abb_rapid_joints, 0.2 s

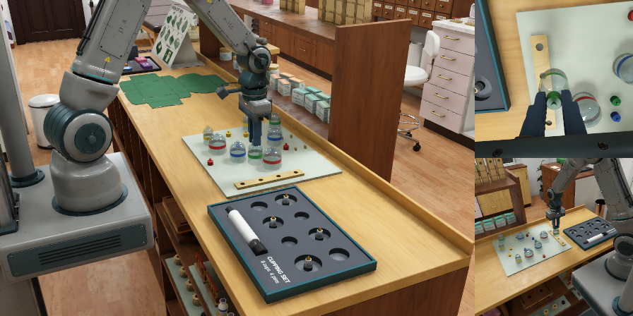R joints -18 26 -8 114 5 40 7, 506 94 133, 1 0 -100, 0 100 0, 17. Torso joints 574. Base. Camera 34 -975 649, 33 84 -44, 93 -38 -2
MoveAbsJ [-18.4,25.9,-7.9,114.2,5.4,39.6,7.2], vmax, fine, tool0;
g_MoveTo 16.8;
Set_torso [574.0];
Set_base [0.0,0.0,0.0];

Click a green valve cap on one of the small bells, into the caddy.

MoveAbsJ [-11.7,25.4,-8.3,115.0,5.6,39.4,0.0], vmax, fine, tool0;
g_MoveTo 0.3;
